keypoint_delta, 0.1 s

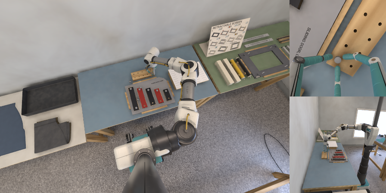R 68 1105 685, 0 100 0, -29 0 96, 31, tips 0 -22 200, 19 11 199, -19 10 199. Base. Camera 1141, 0 93 36, 100 0 0

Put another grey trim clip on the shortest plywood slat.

R500503500498501507503501492t500500500i493496500m507497500 B500500500
